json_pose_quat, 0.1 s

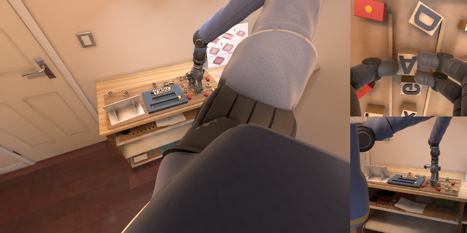R 384 -835 29, 0 -1 -100, 80 -60 1, 23, tips 0 -25 158, 15 20 160, -15 20 160. Base. Head -59 51. Camera 92 -76 708, 33 -53 -78, -86 -52 0
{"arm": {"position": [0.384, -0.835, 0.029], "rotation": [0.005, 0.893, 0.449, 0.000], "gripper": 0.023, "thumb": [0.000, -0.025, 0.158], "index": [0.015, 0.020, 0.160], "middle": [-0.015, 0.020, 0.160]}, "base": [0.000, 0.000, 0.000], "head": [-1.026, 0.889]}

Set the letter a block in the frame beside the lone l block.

{"arm": {"position": [0.383, -0.834, 0.048], "rotation": [0.004, 0.891, 0.453, -0.001], "gripper": 0.008, "thumb": [0.000, -0.023, 0.157], "index": [0.015, 0.018, 0.159], "middle": [-0.015, 0.017, 0.158]}, "head": [-1.024, 0.889]}
